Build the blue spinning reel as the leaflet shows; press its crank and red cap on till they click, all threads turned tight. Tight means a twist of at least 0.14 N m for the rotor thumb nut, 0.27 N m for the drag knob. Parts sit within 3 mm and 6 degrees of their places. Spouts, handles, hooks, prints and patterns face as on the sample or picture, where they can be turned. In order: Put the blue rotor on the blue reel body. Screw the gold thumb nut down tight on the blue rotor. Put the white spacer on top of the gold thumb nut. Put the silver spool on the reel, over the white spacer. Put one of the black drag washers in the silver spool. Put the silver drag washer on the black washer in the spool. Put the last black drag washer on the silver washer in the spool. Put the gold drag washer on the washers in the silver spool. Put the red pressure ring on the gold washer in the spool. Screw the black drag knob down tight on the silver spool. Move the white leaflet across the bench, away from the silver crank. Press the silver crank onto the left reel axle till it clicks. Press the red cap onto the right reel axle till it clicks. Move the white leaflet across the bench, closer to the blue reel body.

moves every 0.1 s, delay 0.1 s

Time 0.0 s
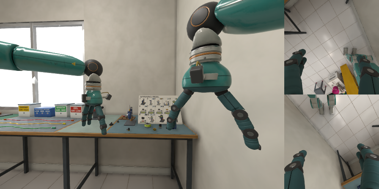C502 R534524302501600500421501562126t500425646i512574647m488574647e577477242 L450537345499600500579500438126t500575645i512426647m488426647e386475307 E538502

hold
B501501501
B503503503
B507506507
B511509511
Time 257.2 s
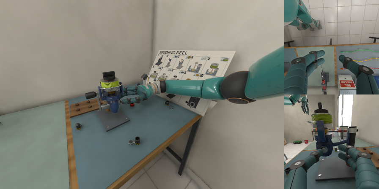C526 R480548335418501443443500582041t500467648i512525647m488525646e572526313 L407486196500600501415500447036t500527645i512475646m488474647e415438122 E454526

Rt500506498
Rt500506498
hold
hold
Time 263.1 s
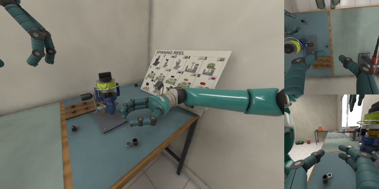C526 R491546302420500440440500580034t500473645i512525647m488525646e598529297 L435505299500600500415500447047t500527645i512475646m488452647e427434225 E454526

R495500494500497500500 B505499488
R494501494500497500500 L500500501 B505499486
R494501493500497500500 B506499485
R494500492500497500500 B506499484
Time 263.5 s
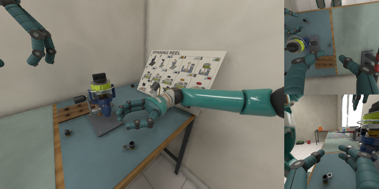C526 R488546300423500436436500577034t500473645i512525647m488525646e595530298 L435505299500600500415500447047t500527645i512475646m488452647e427434225 E454526

R492499491500497500500 B506499483
R492500491500496500500 B507500481
R492500491500496500500 B507500480
R492500490500496500500e492500505 B507499480
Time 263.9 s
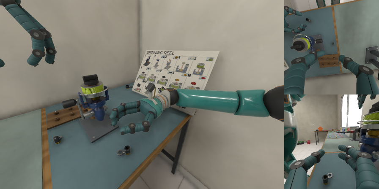C526 R485546296427500432432500573034t500473645i512525647m488525646e591531299 L435505299500600500415500447047t500527645i512475646m488452647e427434225 E454526

R492500489500496500500 B508499479
R492500489500496500500 B508499478
R492501488500495500500 B508499477
R492500488500495500500 B509499477
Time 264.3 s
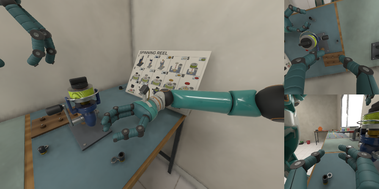C526 R482546290431500427427500569034t500473645i512525647m488525646e588532301 L435505299500600500415500447047t500527645i512475646m488452647e427434225 E454526

R492500488500496500500 B509499477
R492500487500495500500 B508499476
R492500487500495500500 B508498476
R493500487500495500500 B509498476
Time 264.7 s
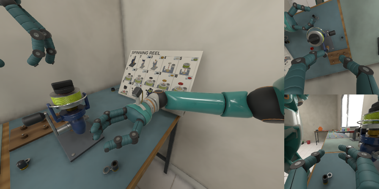C526 R478546285437500422422500563034t500473645i512525647m488525646e583533302 L435505299500600500415500447047t500527645i512475646m488452647e427434224 E454526

R493500487500495500500 B509499476
R492500487500496499500 B509499476
R493500486500496499500 B509499477
R494500486500495500500 B509499477
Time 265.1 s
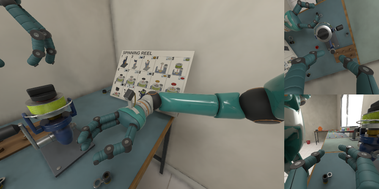C526 R475546279442500418418501558034t500473645i512525647m488525646e578534302 L435505299500600500415500447047t500527645i512475646m488452647e427434225 E454526

R494500487500495500500 B508499477
R494500487500495500500 B508499477
R495500487500496500500 B508499478
R495500487500496500500 B508499479
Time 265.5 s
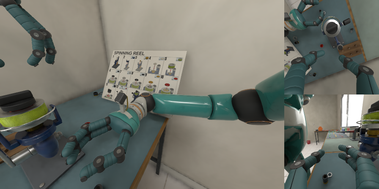C526 R473546273449500414414500551034t500473645i512525647m488525646e573535302 L435505299500600500415500447047t500527645i512475646m488452647e427434225 E454526

R496500487500496500500e492500503 B508499479
R496500489500496500500 B507499480
R496500489500496500500 B506499481
R496499489500497500500 B506499482
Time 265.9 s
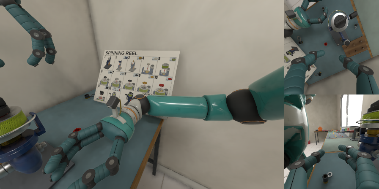C526 R471546267454500411411501546034t500473645i512525647m488525646e570536303 L435505299500600500415500447047t500527645i512475646m488452647e427434225 E454526

R497500489500497500500 B506500483
R498501491500497500500 B506500485
R497501492500497500500 B506499486
R498500492500497500500 B505499487
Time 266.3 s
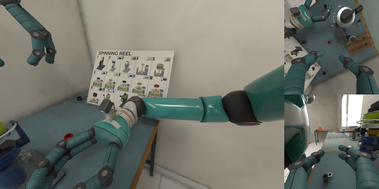C526 R470546263458500409409500542034t500473645i512525647m488525646e567536303 L435505299500600500415500447047t500527645i512475646m488452647e427434225 E454526

R499499493 B504499488
R499499493500498500500 B504500490
R498500494 B503500491
R498501496500498500500 B502500493
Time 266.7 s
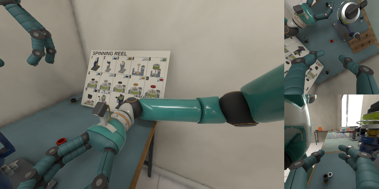C526 R469545259462500408408500538034t500473645i512525647m488525646e565537302 L435505299500600500415500447047t500527645i512475646m488452647e427434225 E454526

R500500497 B502500494
R500500497 B502500496
B501500497
hold
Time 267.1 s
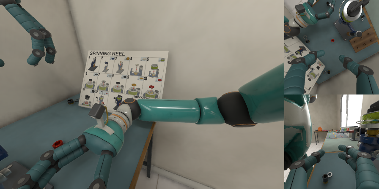C526 R469546258463500407407500537034t500473645i512525647m488525646e564537302 L435505299500600500415500447047t500527645i512475646m488452647e427434226 E454526

hold
L500510499
L500522499
L500535499
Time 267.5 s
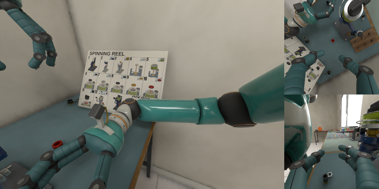C526 R469546258463500407407500537034t500473645i512525647m488525646e563537302 L435508299500600500415500447047t500527645i512475646m488452647e426435226 E454526

L500544499
L500550498
L499550498500499500500
L499550497
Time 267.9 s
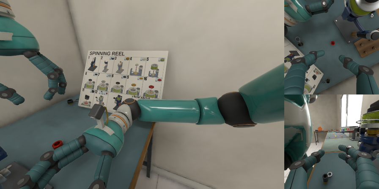C526 R469546258463500407407500537034t500473645i512525647m488525646e564537302 L435528298500600500415500447047t500527645i512475646m488452647e424443228 E454526

L500549498
L500547498
L500542498
L500532499
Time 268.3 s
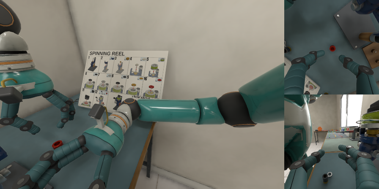C526 R469546258463500407407500537034t500473645i512525647m488525646e564537302 L435549297500600499415500447047t500527645i512475646m488452647e424455231 E454526

L500521500
L500511500
L500504500
hold
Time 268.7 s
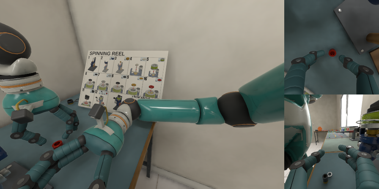C526 R469546258463500407407500537034t500473645i512525647m488525646e564537302 L435557297500600500415500447047t500527645i512475646m488452647e424462233 E454526

hold
L500500500
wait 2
L499505501
L497510501500500499500
L498512501
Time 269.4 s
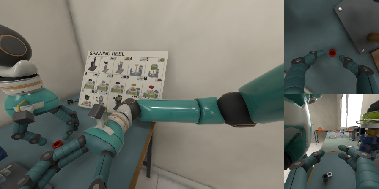C526 R469546258463500407407500537034t500473645i512525647m488525646e564537302 L435559297500600500415500447047t500527645i512475646m488452647e424462233 E454526

L499510501
L500509500
L500508500
L500505500
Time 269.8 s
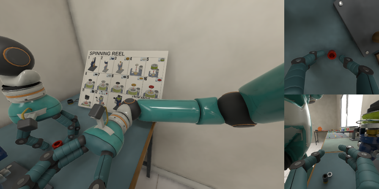C526 R469546258463500407407500537034t500473645i512525647m488525646e564537302 L434563297500600500415500447047t500527645i512475646m488452647e425466234 E454526

hold
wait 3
Lt500494501i500504501
hold
Lt500493501i500504501
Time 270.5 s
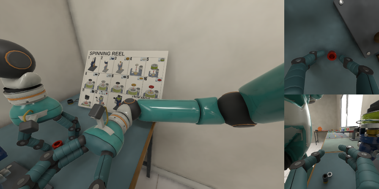C526 R469546258463500407407500537034t500473645i512525647m488525646e564537302 L434564297500600500415500447046t500526645i512475646m488452647e425467234 E454526

Lt500493500i500506500
Lt500494499i500506500
Li500506499
Lt500497499i500506499
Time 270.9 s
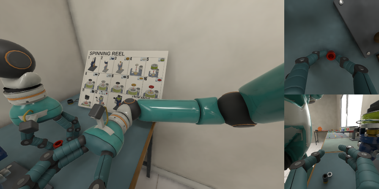C526 R469546258463500407407500537034t500473645i512525647m488525646e564537302 L434564297500600500415500447034t500518646i512481647m488452647e425467234 E454526

Lt500496499i500508498
Lt500495499i500508498
Lt500493498i500509497
Lt500492497i500509497
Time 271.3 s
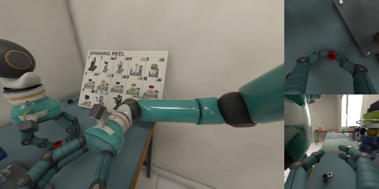C526 R469546258463500407407500537034t500473645i512525647m488525646e564537302 L434564297500600500415500447033t500517646i512483647m488452647e425467234 E454526

Lt500492497
hold
L500496500
L500492500
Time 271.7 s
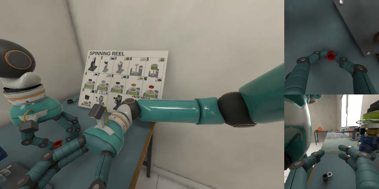C526 R469546258463500407407500537034t500473645i512525647m488525646e564537302 L434564297500600500415500447032t500516646i512483647m488452647e425467234 E454526

L500490500
L500491500
L500491500
L500492500
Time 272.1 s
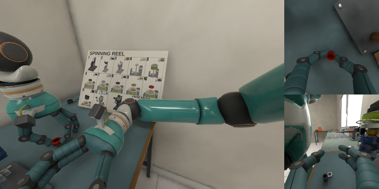C526 R469546258463500407407500537034t500473645i512525647m488525646e564537302 L434560297500600500415500447032t500516646i512483647m488452647e424465233 E454526

L500495500
L500498500
hold
hold
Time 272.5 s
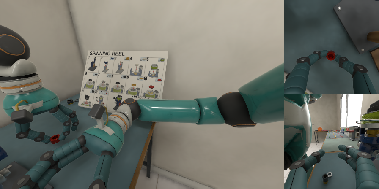C526 R469546258463500407407500537034t500473645i512525647m488525646e564537302 L434558297500600500415500447032t500516646i512482647m488452647e424463233 E454526

hold
L500489500
L500477500
L500465500
L500458499
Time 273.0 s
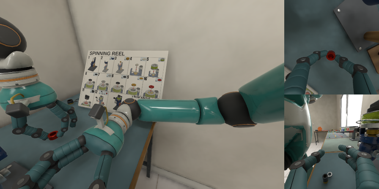C526 R469546258463500407407500537034t500473645i512525647m488525646e564537302 L434553298500600500415500447032t500516646i512482647m488452647e424459232 E454526

L500453500
L500452500
L501453500
L500453500
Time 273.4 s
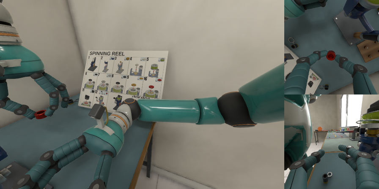C526 R469546258463500407407500537034t500473645i512525647m488525646e564537302 L434533297500600500415500447032t500516646i512482647m488452647e423447229 E454526

L500454500
L499456500
L499464500
L500475500
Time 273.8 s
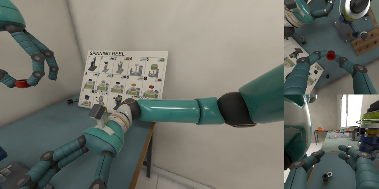C526 R469546258463500407407500537034t500473645i512525647m488525646e564537302 L434512297501600500415501447032t500516646i512482647m488452647e424437225 E454526

L501487500
L500496500
hold
hold
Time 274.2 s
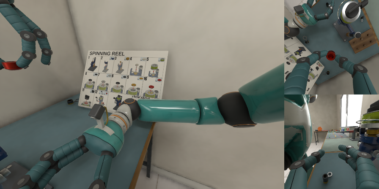C526 R469546258463500407407500537034t500473645i512525647m488525646e564537302 L434505297501600500415501447032t500516646i512482647m488452647e425434224 E454526

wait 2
R500500501
R500500502 B499500502
R501500503500501500500 B499500504
R501500503 B498500506
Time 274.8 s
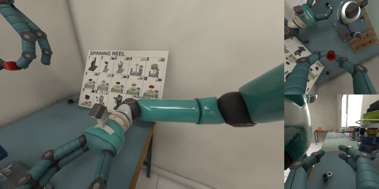C526 R469546259463500407407500537034t500473645i512525647m488525646e564537302 L434505297501600500415500447032t500516646i512482647m488452647e425434224 E454526

R501500504500502500500 B497501507
R501500506500502500500 B497501508
R502500506500502500500 B496501510
R502500507500502500500 B496500511
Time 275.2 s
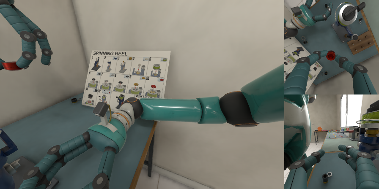C526 R469546261460500408408500540034t500473645i512525647m488525646e565537302 L434505297501600500415501447032t500516646i512482647m488452647e425434225 E454526

R503500508500502500500 B495500512
R503500509500503500500 B495501514
R503500510500503500500 B494501515
R502499510500503500500 B494501516
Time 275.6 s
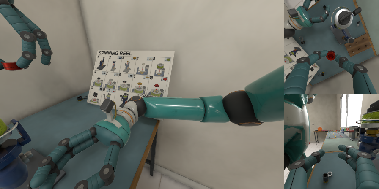C526 R470546264457500410410500543034t500473645i512525647m488525646e568536302 L434505297501600500415500447032t500516646i512482647m488452647e425434225 E454526

R503500511500504500500 B494501518
R504500512500504500500 B493501519
R504500512500504500500 B492501519
R505500512500504500500 B492501520
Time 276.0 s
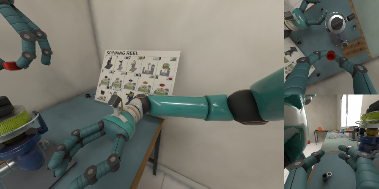C526 R471546270452500412412500548034t500473645i512525647m488525646e571536302 L434505297501600500415501447032t500516646i512482647m488452647e425434225 E454526

R506500513500504500500 B492501521
R506500514500504500500 B492501522
R506500514500505500500 B492501523
R506500514500505500500 B492501523
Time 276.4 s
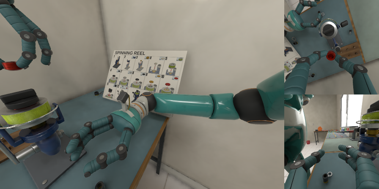C526 R474546276446500416416501554034t500473645i512525647m488525646e576535302 L434505297501600500415501447032t500516646i512482647m488452647e425434225 E454526

R507500513500504500500 B491501523
R507500514500505500500 B491502524
R507500514500505500500 B491502524
R507500514500505500500 B491501524
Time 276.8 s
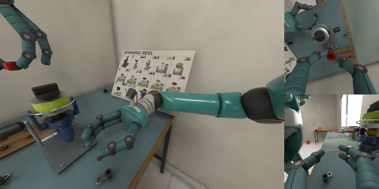C526 R477546282440500420420500560034t500473645i512525647m488525646e580534302 L434505297501600500415501447032t500516646i512482647m488452647e425434226 E454526

R508500514500505500500e511495500 B491501524
R509500514500505500500e511495500 B491501524
R508500513500505500500e510497499 B491501523
R508501512499504500500e510498498 B491501523
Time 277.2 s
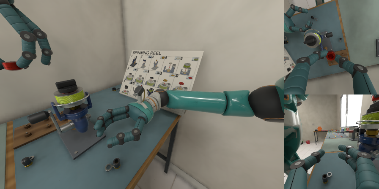C526 R480546288434500425425500566034t500473645i512525647m488525646e585532301 L434505297501600500415501447032t500516646i512482647m488452647e425434225 E454526

R508500513500504500500 B491501523
R509499513500505500500 B492502523
R509500511500505500500 B492502522
R508500511500504500500 B492501522
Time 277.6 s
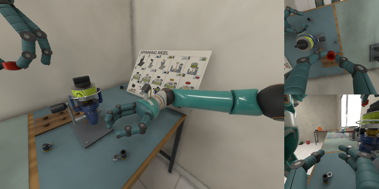C526 R484546294429500430430501571034t500473645i512525647m488525646e590531300 L434505297501600500415500447032t500516646i512482647m488452647e425434225 E454526

R508500511500504501500 B492501521
R509500511500504501500 B492501520
R508500509500503500500 B493501518
R507500509500503500500 B494501518
